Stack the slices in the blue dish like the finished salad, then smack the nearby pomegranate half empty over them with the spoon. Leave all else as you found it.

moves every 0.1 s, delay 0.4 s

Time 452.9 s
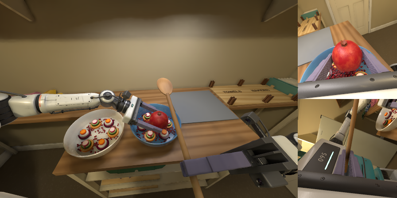C538 R514562267401500488498598519011e630560218 L514595329588547492487509401090e390548299 E515538

R495454497510500501500 L500521500499501494500
R492440495510500502500 L499520500498501491500
R497509500490500499500 L497462500499500494500
R505589506467500497500e494523498 L497399500e488455495
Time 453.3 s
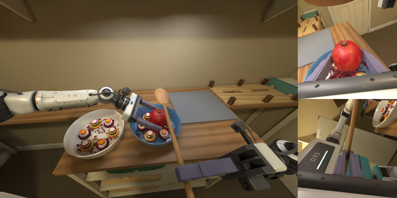C538 R514566267401500487498599515011e629562219 L513594329588548492486509401090e389547299 E515538

R505565502 L497432497
R497466496511500500500 L497534498
R490409494529501500500 L495593500499500496500
R491475497507500498500 L495526499e499513497
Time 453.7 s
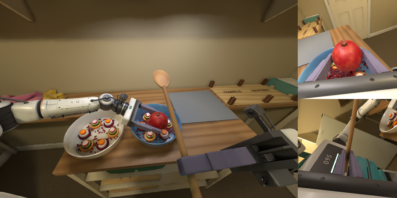C538 R512556267401502487499599517011e630559220 L513592329592538491486508401090e388552297 E515538

R497573504474500496500 L496424499
R500571502475500498500 L496425499
R499474497508500501500e503491500 L496525499500501501500
R498409496529500502500e508468505 L495590501
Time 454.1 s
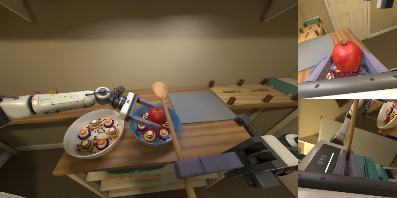C538 R511553266401500487497598521011e630559221 L511595328592539490486508401090e387553296 E515538

R494473498508500499500 L495529500
R491573503474500496500 L495426500
R494570502475500498500 L496425499
R501473498509500502500 L496525500e501506500
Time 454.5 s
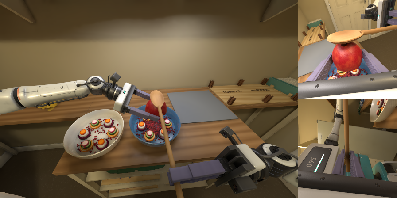C538 R510564267401499486498600507012e628563222 L509583329591540491486509401089e384546295 E515538

R506407498531501503500 L496595502e508539502
R500459498518500500500 L496564500
R493541500495500499500 L499498499
R494550500491500500500 L500478499
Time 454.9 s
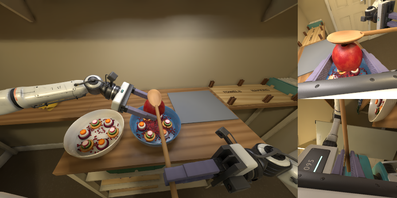C538 R507572267401499486499600498018e626567224 L507575328591541491486509401090e383544294 E515538

R498520500 L500490499
R499502500500500498500 L499499500500500500500
R500499500
hold
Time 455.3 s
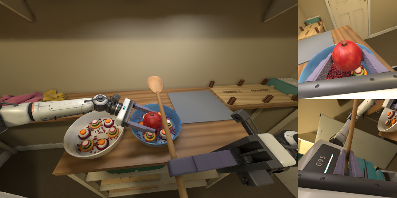C538 R507561267401501486498598519011e628563224 L506596329592538491486509401090e385553293 E515538

R501499501501500501500 L500499500
R507499504 L500494500
R516500507500500500500 L500488500
R529500513 L500477501500500499500
